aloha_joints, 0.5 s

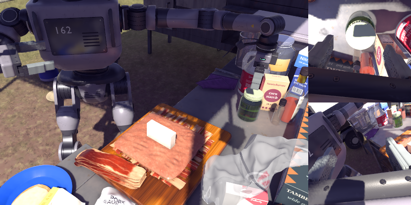R joints 52 25 -27 96 -51 84 -35, 387 -60 343, -41 91 -7, 89 38 -25, 94. L joints 87 80 -74 57 -98 101 -146, 370 674 187, 0 1 -100, -84 54 1, 94. Torso joints 340. Camera 1123 178 678, -80 11 -59, 13 99 0
[1.526, 1.399, -1.290, 1.001, -1.715, 1.767, -2.552, 1.00, 0.904, 0.440, -0.465, 1.670, -0.886, 1.469, -0.611, 1.00, 0.340]

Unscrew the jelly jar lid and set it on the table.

[1.435, 1.410, -1.318, 0.998, -1.665, 1.660, -2.554, 1.00, 0.904, 0.440, -0.465, 1.670, -0.885, 1.469, -0.611, 1.00, 0.340]
